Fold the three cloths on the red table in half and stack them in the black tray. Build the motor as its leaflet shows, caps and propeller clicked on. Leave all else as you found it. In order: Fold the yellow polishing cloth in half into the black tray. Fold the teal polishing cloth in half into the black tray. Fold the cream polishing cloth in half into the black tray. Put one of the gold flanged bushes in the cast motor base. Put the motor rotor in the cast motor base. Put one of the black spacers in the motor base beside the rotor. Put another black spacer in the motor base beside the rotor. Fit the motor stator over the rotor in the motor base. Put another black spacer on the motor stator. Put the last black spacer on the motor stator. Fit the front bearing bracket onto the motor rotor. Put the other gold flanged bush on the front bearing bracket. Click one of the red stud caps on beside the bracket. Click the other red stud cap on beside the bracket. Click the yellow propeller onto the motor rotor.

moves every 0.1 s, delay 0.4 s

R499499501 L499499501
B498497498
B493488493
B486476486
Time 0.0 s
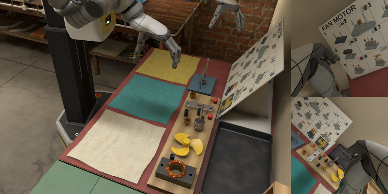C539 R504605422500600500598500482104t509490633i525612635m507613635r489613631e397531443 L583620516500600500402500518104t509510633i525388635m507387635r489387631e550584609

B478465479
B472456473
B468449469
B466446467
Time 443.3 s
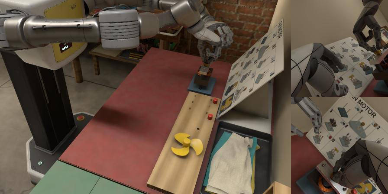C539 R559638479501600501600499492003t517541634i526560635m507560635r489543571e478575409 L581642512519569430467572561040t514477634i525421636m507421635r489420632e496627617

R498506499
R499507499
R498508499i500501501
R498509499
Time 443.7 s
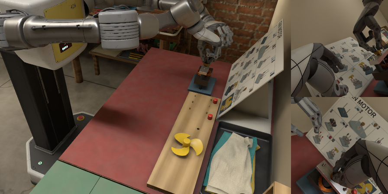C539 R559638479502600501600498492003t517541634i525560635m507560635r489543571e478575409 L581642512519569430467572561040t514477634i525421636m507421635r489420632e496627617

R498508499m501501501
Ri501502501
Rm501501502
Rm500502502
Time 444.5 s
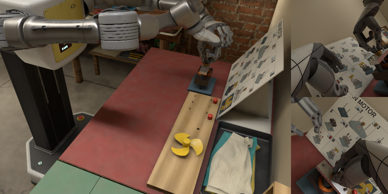C539 R560639479502600501600498492003t517540634i526559635m507559635r489543571e478576409 L581642512519569430467572561040t514477634i525421636m507421635r489420632e496627617

R497510499i500503501
R497510499i500503501
Ri500503501
hold
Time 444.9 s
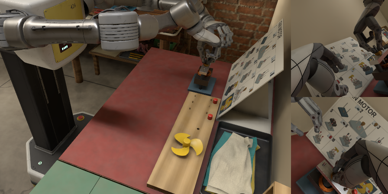C539 R559639479502600501600498492003t517541634i526559635m507559635r489543571e478576409 L581642512519569430467572561040t514477634i525421636m507421635r489420632e496627617

hold
R498511499
R497512499m500503502
Ri501503500
R497513498
hold
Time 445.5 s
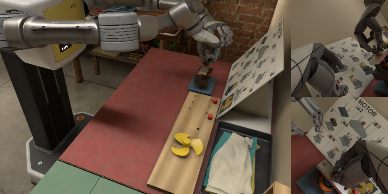C539 R559640479502600501600498492003t517541634i525560636m507560635r489543571e478577409 L581642512519569430467572561040t514477634i525421636m507421635r489420632e496627617

R497513499
hold
Ri500502501m501503503
hold
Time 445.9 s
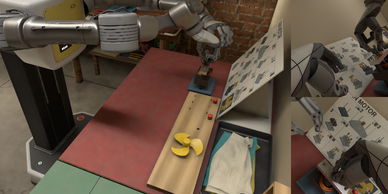C539 R559640479503600501600497492003t517541634i526560635m507560635r489543571e478577409 L581642512519569430467572561040t514477634i525421636m507421635r489420632e496627617

R498509499i500501501m501504503
R498506499t500498500i501505501m501507503e501499503
R499503499t499497500i501506501m500507503
R499499499i501506501m500507503
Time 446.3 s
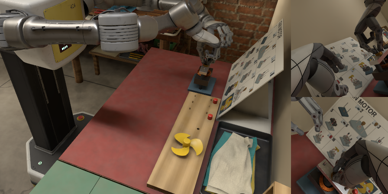C539 R559640479503600501600497492003t517541634i526560635m507560635r489543571e478577409 L581642512519569430467572561040t514477634i525421636m507421635r489420632e496627617

R500496499t499495500i500506501m500511503
R500493499t500498500i499500500m500509503
R499490500t499496500i499501500m500509501
R498487500t500499500i500499499m500498498
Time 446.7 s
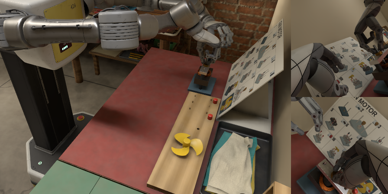C539 R559640479502600500600498492006t517540634i526562635m507560635r489543571e478576409 L581642512519569430467572561040t514477634i525421636m507421635r489420632e496627617

R498486500t499496500i500503500m500499498
R498486499t500499500i500501500m500496498
R499487499t499496500i500504500m500502499
R499489500t499495500i500505500m500504499
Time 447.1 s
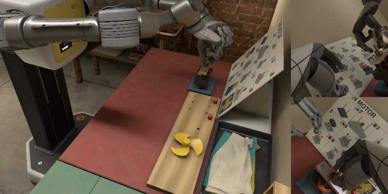C539 R559637479501600501600499492018t516535634i525566636m507572638r489543571e478574409 L581642512519569430467572561040t514477634i525421636m507421635r489420632e496627617

hold
Rm500502500
R498499499
hold
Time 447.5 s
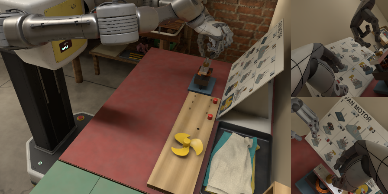C539 R559632478501600501600499492019t516533634i526568635m507569636r489543571e477571409 L581642512519569430467572561040t514477634i525421636m507421635r489420632e496627617

Rt500501500i500499500
R498498496
R496497491500498500500m500499500
R495497484500496501500
R495498478499494501500t500501500i500499500m500499500
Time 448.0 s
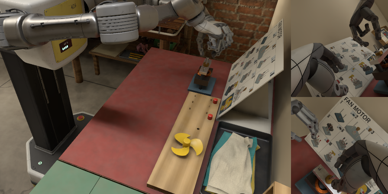C539 R559631478501600501600499492028t515528634i526573636m507573635r489543571e477571409 L581642512519569430467572561040t514477634i525421636m507421635r489420632e496627617

R496501472500492500500e490500478
R497505468500490500500e488504474
R499510467500488500500m500499500e489511474
R502514468500488500500t500501500i500499500e490514477
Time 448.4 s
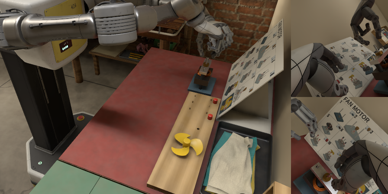C539 R558630475500600500600500495027t515529634i526572636m507572635r489543571e476570406 L581642512519569430467572561040t514477634i525421636m507421635r489420632e496627617

R505516470500489500500
R507518473500490500500m500499500
R509520476500490500500
R510523476500490500500t500501500
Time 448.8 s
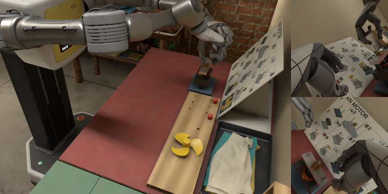C539 R558632465500600500600500506025t515530634i526571636m507572635r489543571e471572395 L581642512519569430467572561040t514477634i525421636m507421635r489420632e496627617

R509525480500491500500
R508527484500492500500
R505526490500494499500
R503523494500496499500e503515502
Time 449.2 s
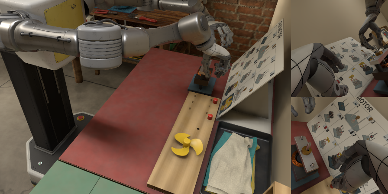C539 R561640452500600500597500524023t515531634i526570636m507570635r489543571e468577389 L581642512519569430467572561040t514477634i525421636m507421635r489420632e496627617

R501517497e504510504
R500511499500498500500
R499506500
hold
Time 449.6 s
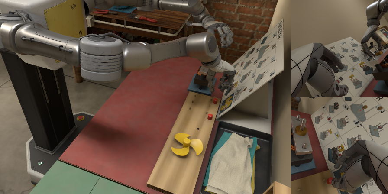C539 R565650446499600500594501535022t515532634i526570636m507570635r489543571e468585387 L581642512519569430467572561040t514477634i525421636m507421635r489420632e496627617

hold
R498499499
hold
R498501499
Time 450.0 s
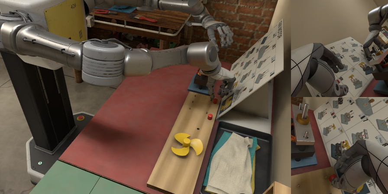C539 R566657445500600500592500538022t515532634i526570636m507570635r489543571e469588388 L581642512519569430467572561040t514477634i525421636m507421635r489420632e496627617

R498503500
R498505499
R498506499
R498507499
R498507499
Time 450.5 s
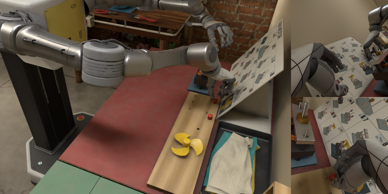C539 R566658444500600500593500538022t515532634i526570636m507570635r489543571e469588388 L581642512519569430467572561040t514477634i525421636m507421635r489420632e496627617

R497506499
R497504499
hold
hold
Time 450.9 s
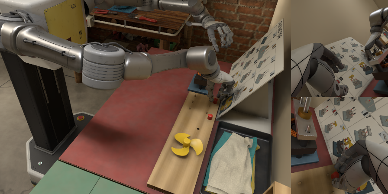C539 R565660444500600500592500538022t515532634i526570636m507570635r489543571e469590388 L581642512519569430467572561040t514477634i525421636m507421635r489420632e496627617

R499499500
hold
Rt500502500i500498500m500499500
Rt501505500i500495500m500495500
Rt501505500i500495500
Rt501505500i500494500m500495500
Rt501505500i500494500m500495500
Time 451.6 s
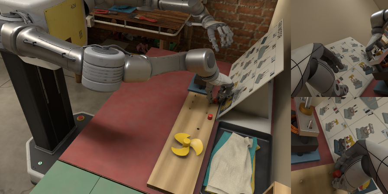C539 R565663444500600500593500538022t515532634i526570636m507570635r489543571e469592387 L581642512519569430467572561040t514477634i525421636m507421635r489420632e496627617

Rt500500499i500494500m500495500
Rt500502499i500498499m500499499
Rt501508497i499498498m500498498r500500498
Rt501512497i499498498r500500497
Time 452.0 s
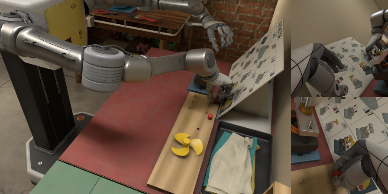C539 R565663444500600500593500538012t516537635i526564636m507565635r489543571e469592387 L581642512519569430467572561040t514477634i525421636m507421635r489420632e496627617

Rt501511497m500497499r500500497
Rt501508498i499496499r500500497
Rt500507498i499495499r500500497
Rt500507498m499496498r500500497
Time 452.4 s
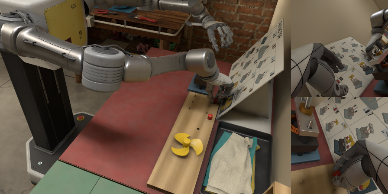C539 R565663444500600500593500538010t516537634i526563635m507564635r489543570e469592387 L581642512519569430467572561040t514477634i525421636m507421635r489420632e496627617

R499498500t500507498r500500497
R499495500
R498491500t500507498r500501497
R498485500500501500500
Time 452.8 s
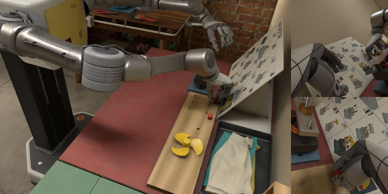C539 R565663444500600500593500538009t517539634i526563636m507564635r489544566e469592387 L581642512519569430467572561040t514477634i525421636m507421635r489420632e496627617

R497479500500502500500
R496474502500504500500t500507498r500501498
R494471505501505500500t500507498e499482501
R492471510500507500500t500507498r500501499
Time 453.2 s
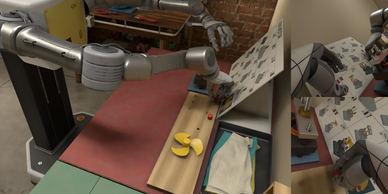C539 R565661444500600500592500538009t517539634i526563636m506564635r489544564e468591387 L581642512519569430467572561040t514477634i525421636m507421635r489420632e496627617

R492471513500509500500t500507498r500502499
R492473517500510500500t500507498
R492475519500510500500t500507498i499495498
R491479521500511500500t500507498
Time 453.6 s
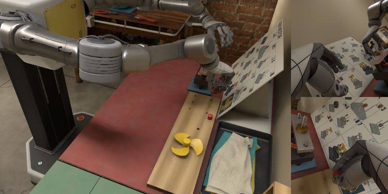C539 R564651445500600500594500533009t517538634i526563636m506564635r489545561e467585387 L581642512519569430467572561040t514477634i525421636m507421635r489420632e496627617

R490482523500511500500t500507498
R489486525500511500500t500507498
R488488526500511500500t499507498e509489519
R489494523500510500500t499507498
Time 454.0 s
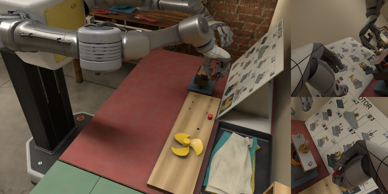C539 R561639453500600500598500518009t517538634i526563635m506563635r489547560e468578389 L581642512519569430467572561040t514477634i525421636m507421635r489420632e496627617

R492499519500508500500t499507498
R494504513500505500500t499508498
R496505509500503500500t499508498
Rt499508498
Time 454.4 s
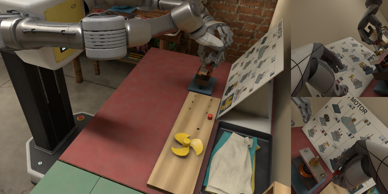C539 R557634463500600500600500502009t517538634i526563635m506563635r489547560e471573394 L581642512519569430467572561040t514477634i525421636m507421635r489420632e496627617

Rt499508498
Rt499508498
Rt499508497
Rt499509497i499494498
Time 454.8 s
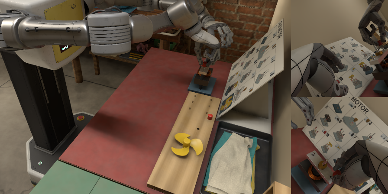C539 R555636468500600500600500495009t517538634i526563635m506563635r489547560e473573399 L581642512519569430467572561040t514477634i525421636m507421635r489420632e496627617

R499501500t499510497
R499502500t499510497m500496499
R499502499t499510497
R498502499t499510497
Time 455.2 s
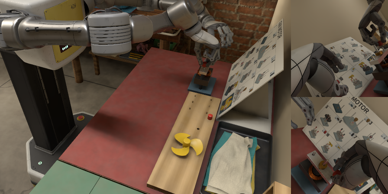C539 R555636469500600500600500495009t517538634i526563635m506563635r489547560e473573399 L581642512519569430467572561040t514477634i525421636m507421635r489420632e496627617

R498502499t499510497
R498502500t499510497
R499502500t499510497
R499503500t499510497
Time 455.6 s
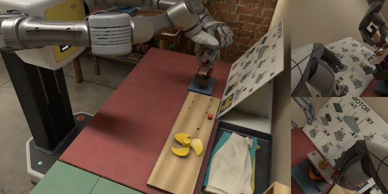C539 R555637469500600500600500495008t517539634i526563635m506563635r489547560e473574399 L581642512519569430467572561040t514477634i525421636m507421635r489420632e496627617

R499503499t499510497
R498503499t498510497
R498502500t498510497
R499502500t498510497
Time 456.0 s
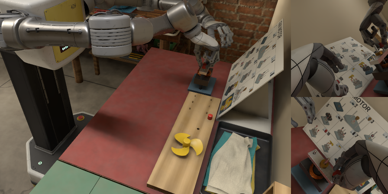C539 R555638469500600500600500495008t517539634i526563635m506563635r489547560e473575399 L581642512519569430467572561040t514477634i525421636m507421635r489420632e496627617

Rt498510497
Rt498510497
Rt498510497
Rt498510497
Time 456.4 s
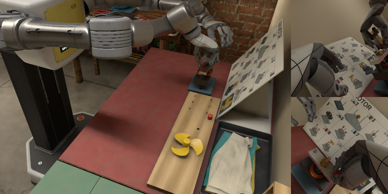C539 R555640469500600500600500495008t517539634i526563635m506563635r489547560e474576399 L581642512519569430467572561040t514477634i525421636m507421635r489420632e496627617

Rt498512496i498493498m500496498
R499500500t499515495i498491497m500494497
R499501500t499516495
R499502499t499516495i498491497
Rt499516495
R499501500t498516495
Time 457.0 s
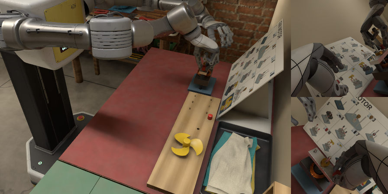C539 R555640469500600500600500495008t517539634i526563635m506563635r489547560e474576399 L581642512519569430467572561040t514477634i525421636m507421635r489420632e496627617

R499502500t498516494
Rt498516494
R499503500t498516494
Rt498516494
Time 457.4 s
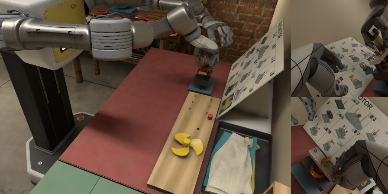C539 R555641468500600500600500495007t517539634i525562635m506562634r489547560e474577399 L581642512519569430467572561040t514477634i525421636m507421635r489420632e496627617

Rt498516494m500495498
Rt498516494
Rt498516494
Rt498512496i499494498m500496499
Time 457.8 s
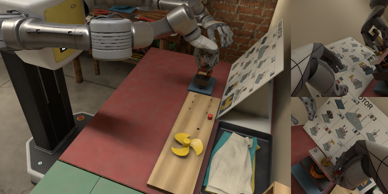C539 R555641469500600500600500495007t517539634i525562635m506562634r489547560e474577399 L581642512519569430467572561040t514477634i525421636m507421635r489420632e496627617

R498501499t499504499i500498500m500499500
R498499499t500499500i500501500m500501500
hold
R499499500t500499500i499501500m500501500
R499498500i500501500m500501500
R498496500t500498500i500503500m500504500
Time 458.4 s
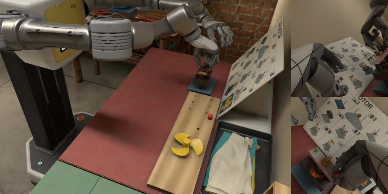C539 R555641469500600500600500495008t517538634i525562635m506562635r489547560e474577399 L581642512519569430467572561040t514477634i525421636m507421635r489420632e496627617

R498493500t499495499i500507499m500507500r500498504
R499491499t499495500i500506500r500499505
R500489499t499497500i500503500m500503501r500499506
R500489499r500499506e500493503
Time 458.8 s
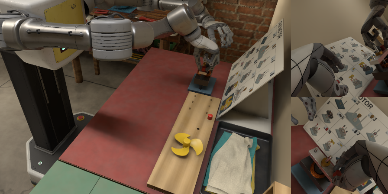C539 R555641469500600500600500495012t516536634i525564636m506564634r489547560e474577399 L581642512519569430467572561040t514477634i525421636m507421635r489420632e496627617

R503491500r500499505e502492507
R507494500r500498504e503498507
R510496500
R511499499
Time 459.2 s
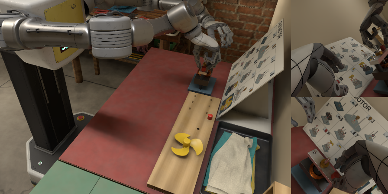C539 R555638469500600500600500495023t515531634i525570635m506570635r489546565e473575399 L581642512519569430467572561040t514477634i525421636m507421635r489420632e496627617

R508501499r500500501
R504502499
hold
hold
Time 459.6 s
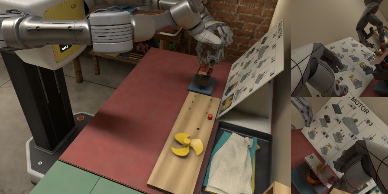C539 R557636469500600500600500495022t515531634i525569635m506570635r489544570e474573401 L581642512519569430467572561040t514477634i525421636m507421635r489420632e496627617

R498499500
hold
hold
R498500499
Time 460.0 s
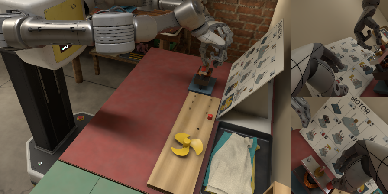C539 R561636469500600500600500495022t515531634i525569635m506570635r489544571e475574403 L581642512519569430467572561040t514477634i525421636m507421635r489420632e496627617

R498501499
R498502499
R498502499
R499503499
R499504499
R499505499
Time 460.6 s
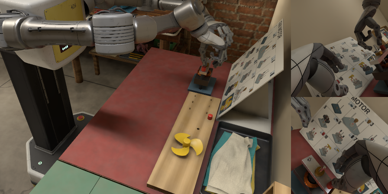C539 R561637468500600500600500495022t515531634i525569635m506570635r489544571e475575402 L581642512519569430467572561040t514477634i525421636m507421635r489420632e496627617

R499506499t500500501
R499507499
R499508499t500499501
hold
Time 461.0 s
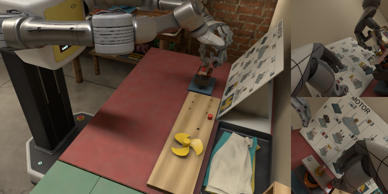C539 R561637468500600500600500495022t515532634i525569635m506570635r489544571e475575402 L581642512519569430467572561040t514477634i525421636m507421635r489420632e496627617

hold
R499509499
R498510499
R498511498
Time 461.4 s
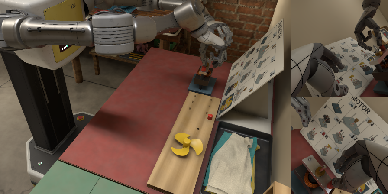C539 R561637469500600500600500495021t516532634i525569635m506570635r489544571e475575402 L581642512519569430467572561040t514477634i525421636m507421635r489420632e496627617

R499512498t500498501
R499513499
R499513499
Rt500497501
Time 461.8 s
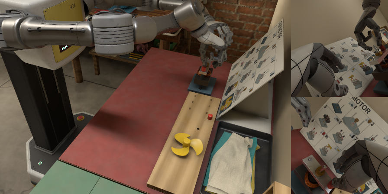C539 R561637469500600500600500495021t516533634i525569635m506570635r489544571e475575403 L581642512519569430467572561040t514477634i525421636m507421635r489420632e496627617

hold
hold
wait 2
Rt499496501
hold
